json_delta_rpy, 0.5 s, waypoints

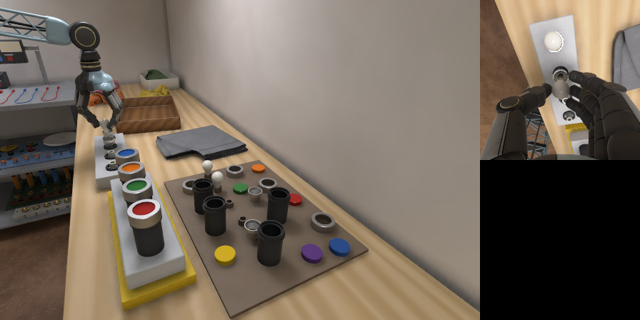R 733 25 948, 1 0 -100, 32 -95 0, 31, tips 0 -27 176, 30 24 177, 0 27 179, -30 24 177. Camera -123 -554 1279, 88 9 -46, 11 -99 2

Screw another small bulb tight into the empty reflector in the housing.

{"arm": {"position": {"x": 0.9, "y": -2.3, "z": -17.0}, "rotation": {"roll": 0.0, "pitch": 0.1, "yaw": -1.3}, "grip": 0.10, "thumb": {"thumb_x": 0.0, "thumb_y": 3.0, "thumb_z": -1.0}, "index": {"index_x": 0.0, "index_y": 0.1, "index_z": -0.1}, "middle": {"middle_x": 0.0, "middle_y": -5.2, "middle_z": -1.1}, "ring": {"ring_x": 0.0, "ring_y": 0.1, "ring_z": -0.1}}}
